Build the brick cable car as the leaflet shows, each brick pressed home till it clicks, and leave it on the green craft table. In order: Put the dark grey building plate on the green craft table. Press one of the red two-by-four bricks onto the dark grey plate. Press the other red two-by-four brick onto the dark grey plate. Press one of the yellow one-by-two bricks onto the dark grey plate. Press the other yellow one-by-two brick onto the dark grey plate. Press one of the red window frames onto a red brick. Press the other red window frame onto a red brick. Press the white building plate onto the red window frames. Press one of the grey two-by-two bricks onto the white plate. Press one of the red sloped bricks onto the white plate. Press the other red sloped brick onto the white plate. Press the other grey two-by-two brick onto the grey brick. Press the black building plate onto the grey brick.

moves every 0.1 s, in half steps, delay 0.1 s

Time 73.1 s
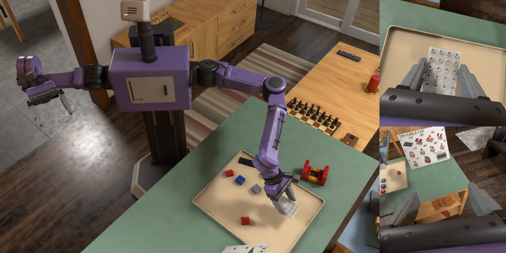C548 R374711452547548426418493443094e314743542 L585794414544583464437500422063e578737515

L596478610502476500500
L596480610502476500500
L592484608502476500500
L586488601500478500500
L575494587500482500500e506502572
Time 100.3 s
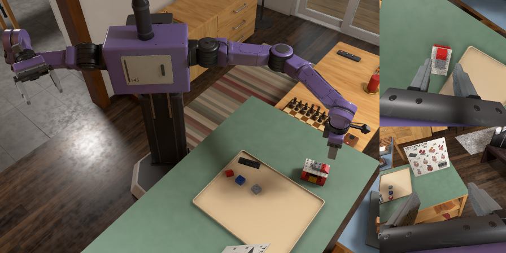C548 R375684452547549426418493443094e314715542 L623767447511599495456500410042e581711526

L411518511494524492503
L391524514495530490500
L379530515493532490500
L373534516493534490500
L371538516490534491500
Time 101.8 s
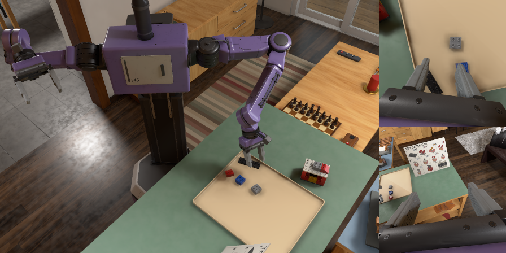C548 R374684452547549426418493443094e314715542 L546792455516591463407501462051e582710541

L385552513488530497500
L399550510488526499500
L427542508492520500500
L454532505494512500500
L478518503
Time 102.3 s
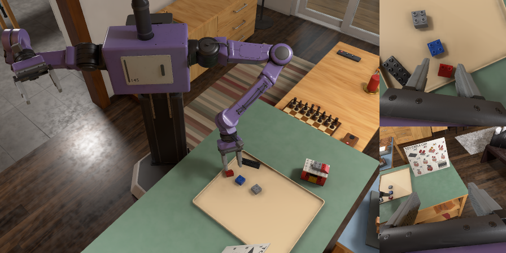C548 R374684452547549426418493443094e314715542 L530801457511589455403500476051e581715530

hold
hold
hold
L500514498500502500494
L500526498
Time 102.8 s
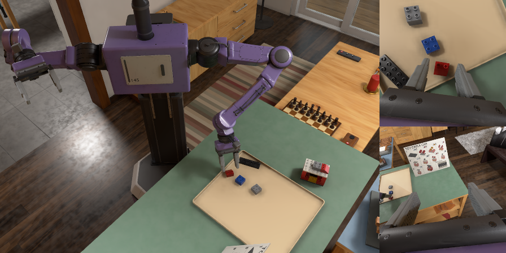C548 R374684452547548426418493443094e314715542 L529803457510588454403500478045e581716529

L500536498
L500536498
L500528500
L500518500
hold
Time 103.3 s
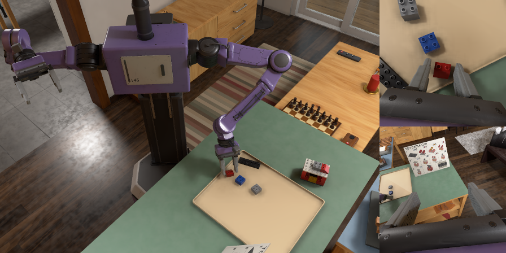C548 R374684452547549426418493443094e314715542 L529809456510588454402500478045e581718526

L500502500
hold
L500500500500500500471
hold
hold
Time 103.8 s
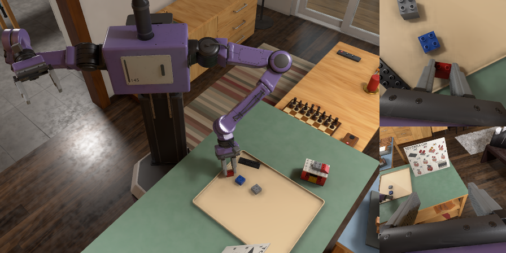C548 R374684452547549426418493443094e314715542 L529809456510588454402500478030e581718525

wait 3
L502490500
L508478500500498500500
L526460500500492500500
L550450499500482500500
L582446497500472500500
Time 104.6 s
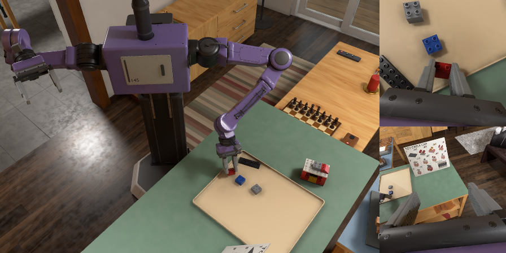C548 R374684452547549426418493443094e314715542 L532804456512588454403500474030e581715530

L608448496500466500500
L625452493500460500500
L633456494500458500500e500472560
Re500496502 L635460494500456498500e497476548
L636462496500456498500e496478538
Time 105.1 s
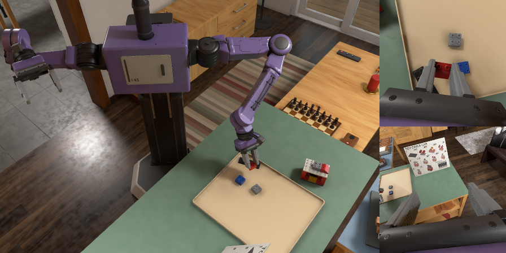C548 R374684452547549426418493443094e314715543 L557794455524588459414499449030e582709543

L636468498500456498500
L638468496500456500500
L636472496500456500500
L636474496500456500500
L632478496500458498500
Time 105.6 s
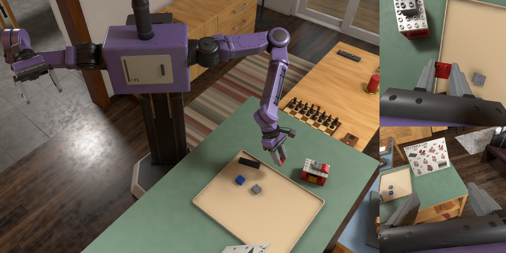C548 R374684452547549426418493443094e314715543 L586787455535588469435500424030e581708548

L626482498500458498500
L608488496500464500500
L588496499500472500500
L560504500500482500500
L534508500500490498500
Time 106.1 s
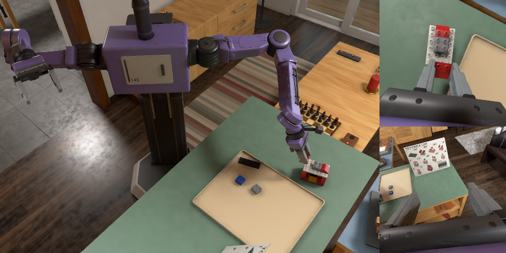C548 R374684452547549426418493443094e314715543 L609786455542589479456500410030e582709545

hold
R500500500 L506504500500498498500
hold
L500500500
hold
hold
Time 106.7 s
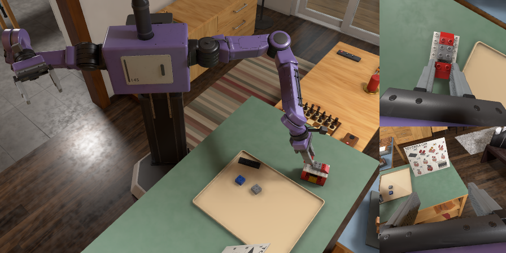C548 R374684452547549426418493443094e314715543 L610786455543588480457500410030e582709544

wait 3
L498500500
hold
hold
L502506498
L506512496
L508516494
L508516494
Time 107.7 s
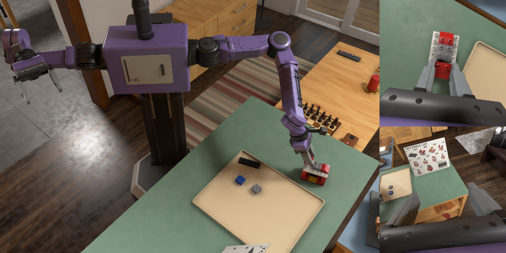C548 R374684452547549426418493443094e314715543 L610788454543588480457500410030e582710543

L506514496
L504512498
L504510500
L502508500
L500508500
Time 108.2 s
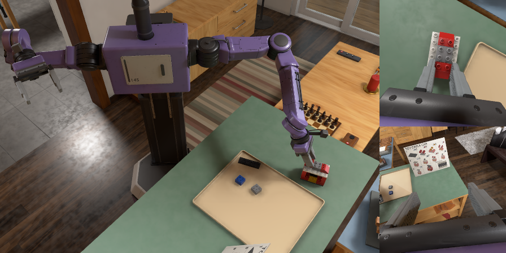C548 R374684452547549426418493443094e314715543 L611790454543588480457500410030e582710542

L500508500
L500510500
L500512500
L500514500500500502500
L500518500
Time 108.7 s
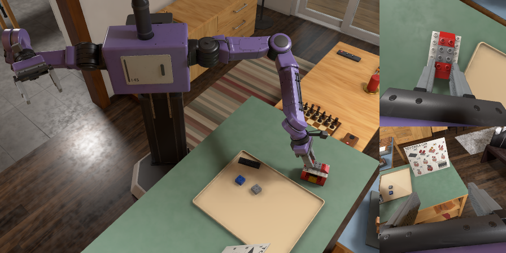C548 R374684452547548426418493443094e314715543 L611792454543588480457500410030e582710541

L500522500
L500524500
L500520500
L500520500502500504500
hold
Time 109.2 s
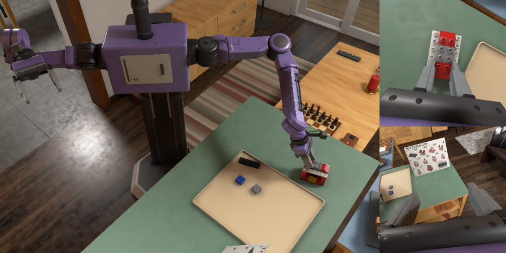C548 R374684453547548426418493443094e314715543 L611792454543588479457500410030e582710541

hold
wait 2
L500510500502500502500
L500502500502500500512
L500500500
L500498498500500500500
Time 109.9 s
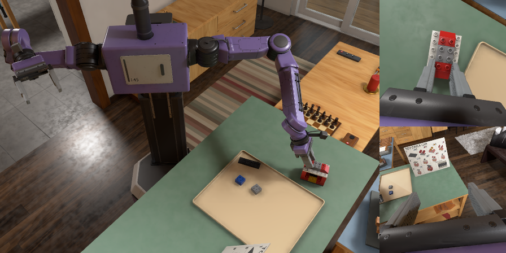C548 R374684452547548426418493443094e314715543 L611793454543588480457500410042e582711541

L498494500
hold
hold
hold
hold
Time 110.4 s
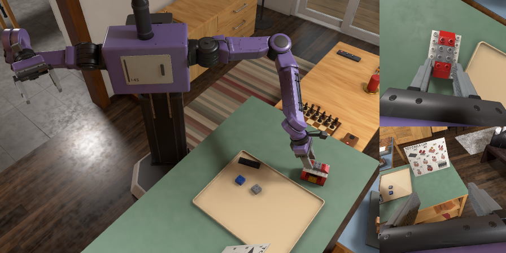C548 R374684452547548426418493443094e314715543 L611792454543588480457500410042e582710541

hold
L500488500
L496474500500502500500
L482458493500506500500
L463450488500510500503
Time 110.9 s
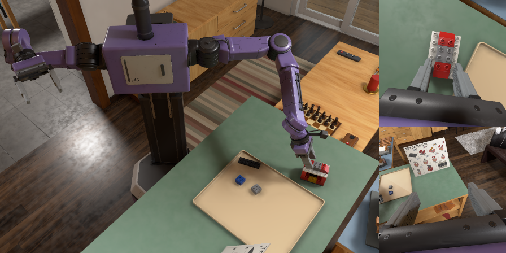C548 R374684452547549426418493443094e314715543 L611790453543588479457500410042e582710543

L433460476500518498500
L406480468498524498500
L386508461498530498500
L378526459498532498503
L374540456498534498500
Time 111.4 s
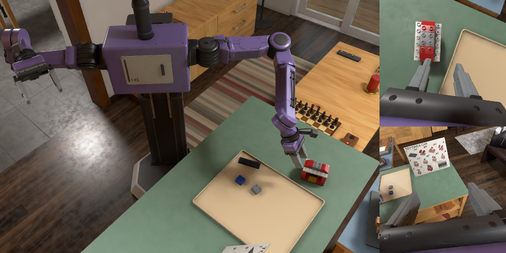C548 R374684452547549426418493443094e314715543 L592786447540587471442500419048e582710541

L374544456498534498500
L372546458498534498500
L374548460498534500503
L384548463498532500500
L398546466498528500500e486526439
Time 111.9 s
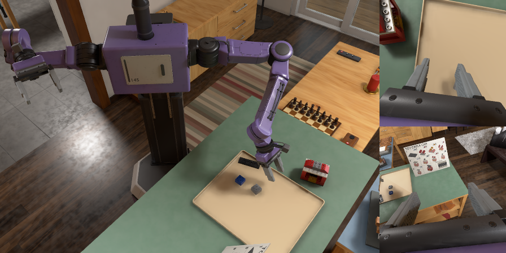C548 R374684452547549426418493443094e314715543 L568794438534586462425500434051e581714528

L425540476498520500500
L453532485500514500500
L478518493
hold
hold
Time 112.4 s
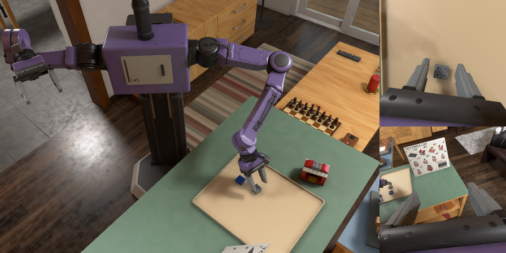C548 R374684452547549426418493443094e314715543 L556801434529586458418500443051e580717521

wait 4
L502500500
hold
hold
L500512502
L500526502
L500536502
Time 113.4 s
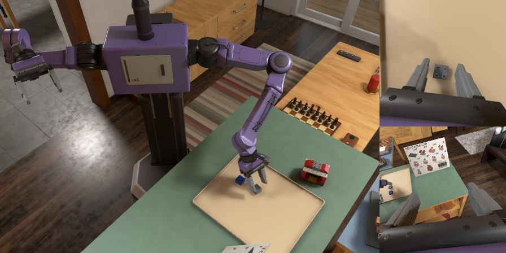C548 R374684452547549426418493443094e314715543 L556803434529586458418500443051e580717520

L500538502
L500530502
hold
L500508500
hold
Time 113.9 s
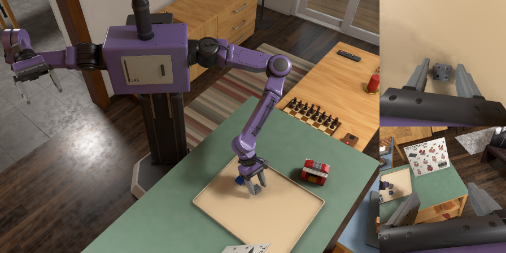C548 R374684452547549426418493443094e314715543 L556809434529586458418500443051e579719519

hold
L500500500500500500465
hold
hold
hold
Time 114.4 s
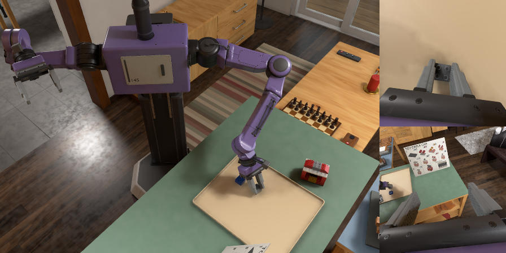C548 R374684452547549426418493443094e314715543 L556809434529586458418500443030e579719518

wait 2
L500490500
L506478502500498500500
L522458505500494500500
L543444511500490500500
L573436516500482500500
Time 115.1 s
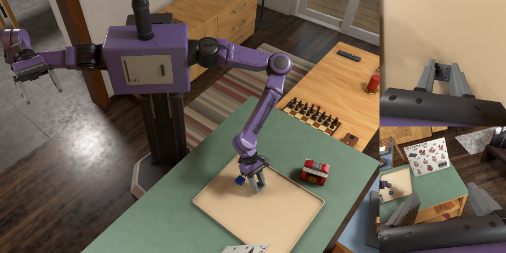C548 R374684452547549426418493443094e314715543 L559803435530586459419500441030e580717522

L597438522500478500500
L611440527500474500500
L619444527500472500500
L620448529500470500500
L624450529500470500500
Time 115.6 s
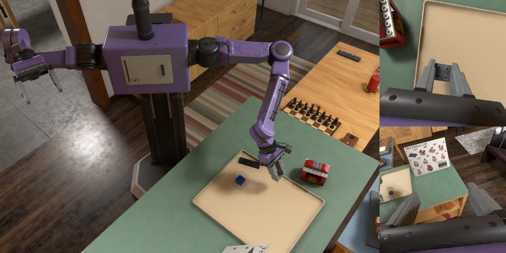C548 R374684452547548426418493443094e314715543 L581791440537586465431500428030e582712535

L624456529500470500500
L626458530500470500500
L624464529500470500500e501490522
L620468529500470498500e499490516
L605478526500474498500e500494508
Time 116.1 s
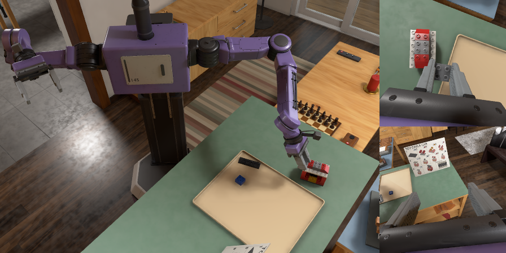C548 R374684452547548426418493443094e314715543 L607782447543586474448500414030e582710541

L585488521500480498500e500498502
L557498513500486500500e500500498
L534504508
L514506503
hold
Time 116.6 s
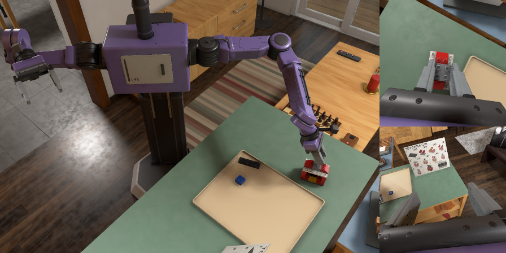C548 R374684452547549426418493443094e314715543 L619782450546586478457500410030e582709541

hold
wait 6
L498506500
L498514500
L498520500
L500518500
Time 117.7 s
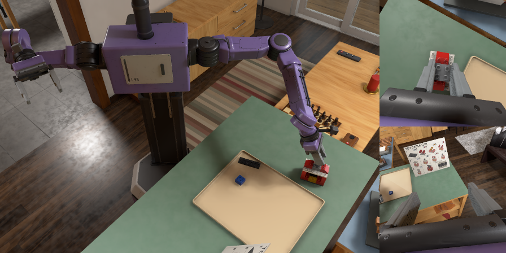C548 R374684452547549426418493443094e314715543 L619784450546586478457500410030e582710541

L500514502
L500510502
L500508500
L500508500
L500510500
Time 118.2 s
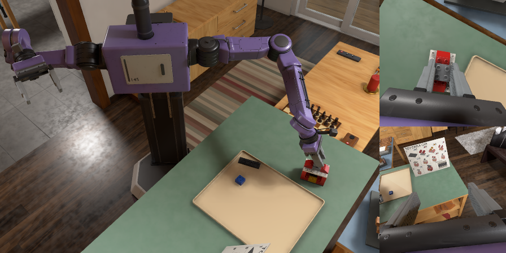C548 R374684452547549426418493443094e314715543 L619786450546586478457500410030e582710540

L500512500
L500514500
L500516500
L500522500502500502500
L500524500
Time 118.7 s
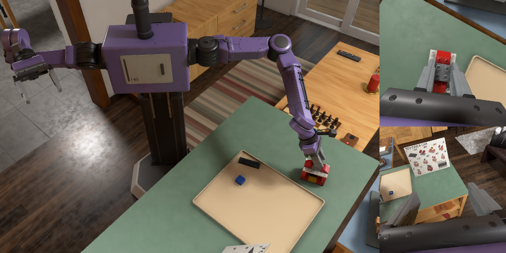C548 R374684452547548426418493443094e314715543 L619787450546586478457500410030e582710539

hold
hold
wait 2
L500510500
L500502500500500502512
L500500500
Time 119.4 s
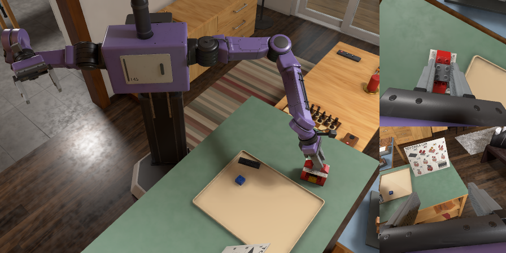C548 R374684452547548426418493443094e314715543 L619788450546586478457500410039e582710539

hold
hold
hold
hold
hold
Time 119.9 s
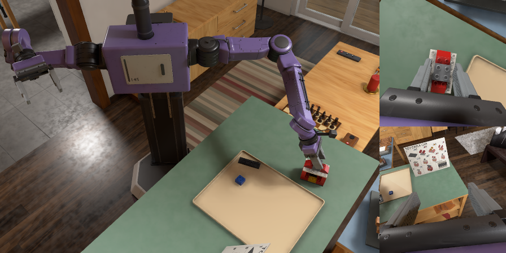C548 R374684452547548426418493443094e314715543 L619787450546586478457500410042e582710539

hold
hold
L498488502
L494474502
L482458505
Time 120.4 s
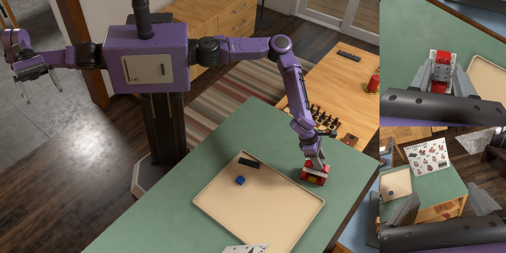C548 R374684452547549426418493443094e314715543 L619787450546586478457500410042e582710540

L463452512500498500503
L435468522
Re498500500 L408492531502498502500e498488528
L388518535
L380534537
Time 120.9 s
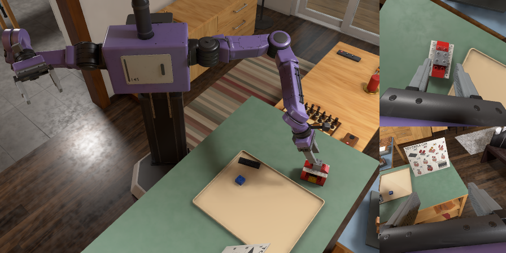C548 R374684452547548426418492443094e314715543 L605781454545587479458500409045e582708546

L376544537502498502500
L375548539502498504504
L375548539
L375548541502498504500
L375548541
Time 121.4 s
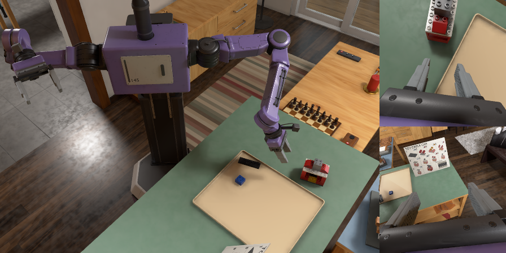C548 R374684452547549426418493443094e314714543 L581789461544587480459500409049e582709545

L379550539502498502500
L388550535
L402550530502500502503
L428542524502500504500
L455532515
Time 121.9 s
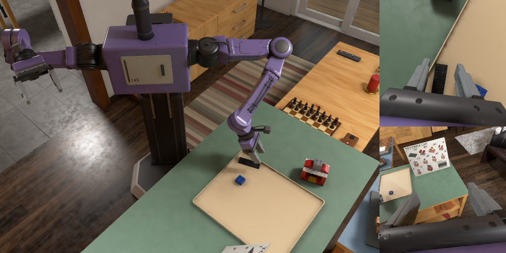C548 R374684452547549426418493443094e314714543 L556801469543588481460500408052e582713535

L477520509
hold
hold
hold
hold
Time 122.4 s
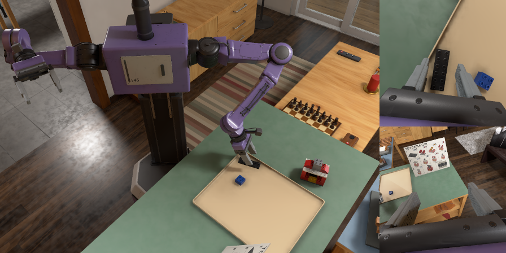C548 R374684452547549426418493443094e314715543 L554803470542589481460500408052e582714533

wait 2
L500514500500500500487
L500528500
L498540500
L500540500
L498530500
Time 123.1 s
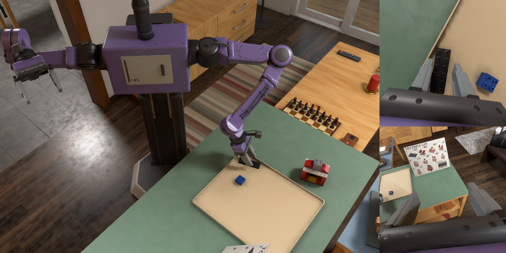C548 R374684452547549426418493443094e314715543 L553809470542589481460500408039e581716530

L500518500
hold
hold
hold
L500500500500500500477
hold
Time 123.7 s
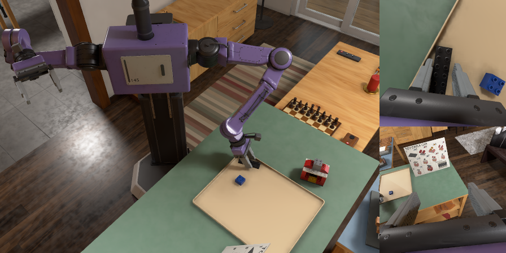C548 R374684452547549426418493443094e314715543 L553811470542589481460500408038e581716528

hold
hold
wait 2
L502490500
L504478498
L520458495
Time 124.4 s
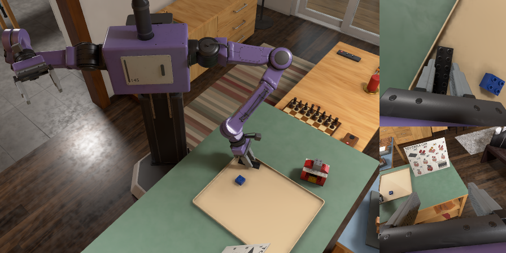C548 R374684452547549426418493443094e314715543 L554809470542589481460500408031e581716529

L537442490
L565434482
L586430475e504470562
Re500504494 L600432472500502500500e500472562
L606436470e497474554
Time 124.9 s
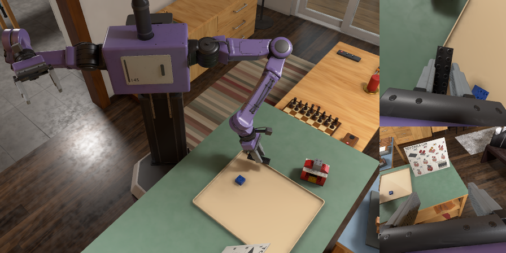C548 R374684452547548426418493443094e314715543 L569795465542589481459500409031e582710541

L610440468e495480544
L612442467
L614444467500502498500
L614448467
L614454469
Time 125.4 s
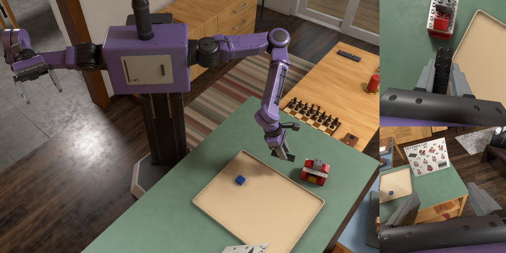C548 R374684452547548426418493443094e314715542 L590785459542589481458500409031e581708548

L610460468498502500500
L596470472
L580480477
L553492485
L531502492
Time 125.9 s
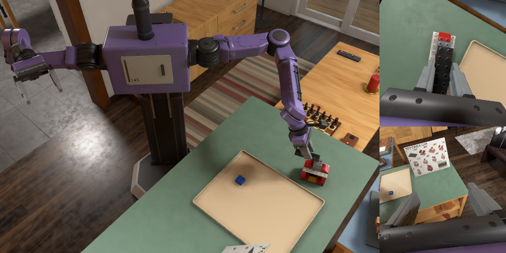C548 R374684452547548426418493443094e314715542 L609779454542589480457500410031e582708546

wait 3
L500500500
hold
hold
L508502496
L517504491
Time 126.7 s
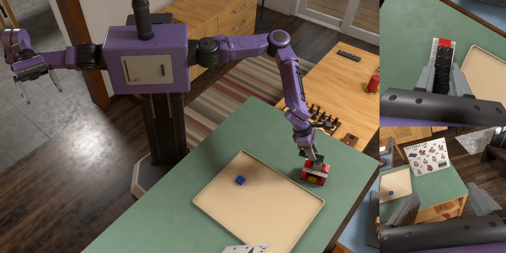C548 R374684452547549426418493443094e314715542 L611779454542589480457500410031e582709545

L527506486
L533506484
L535506484
L529506488
L519508491500502498500
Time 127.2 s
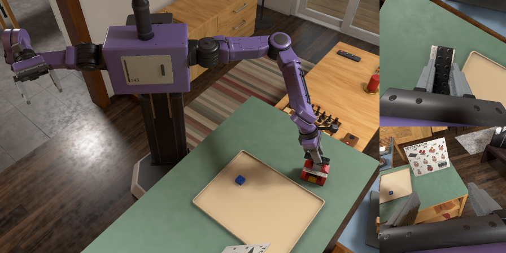C548 R374684452547549426418493443094e314715542 L618781451542589480457500410031e582710542

L508510494
L502510498
L500510500500500500500
L500508500
L500508500
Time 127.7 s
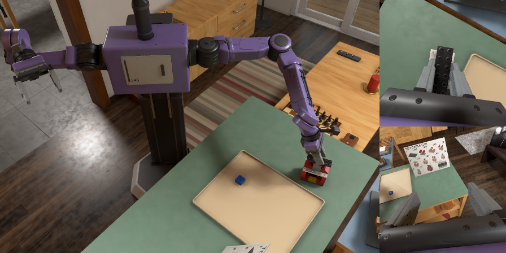C548 R374684452547549426418493443094e314715542 L619783450542588480457500410031e582710540

L500510502
L500512502
L500514500500500502500
L500516500
L500520500
